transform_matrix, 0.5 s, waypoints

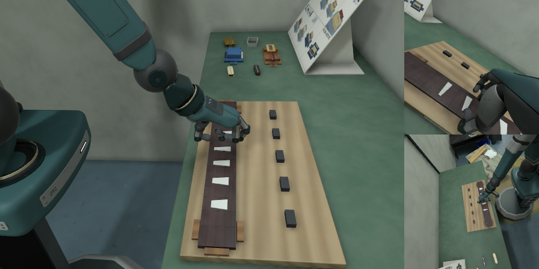R 450 158 42, -3 22 -97, 100 2 -2, 26, tips 16 18 107, 16 75 108, 6 43 74. Base. Camera 484 -407 470, -11 81 -58, 99 10 -5
matrix: -0.018 0.999 -0.027 0.450 0.974 0.023 0.224 0.158 0.225 -0.022 -0.974 0.042; gripper: 0.026; thumb: 0.016 0.018 0.107; index: 0.016 0.075 0.108; middle: 0.006 0.043 0.074
base: 0.000 0.000 0.000

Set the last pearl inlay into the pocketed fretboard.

matrix: -0.111 0.991 0.068 0.468 0.974 0.096 0.203 0.165 0.195 0.088 -0.977 0.100; gripper: 0.069; thumb: 0.016 -0.011 0.123; index: 0.016 0.103 0.124
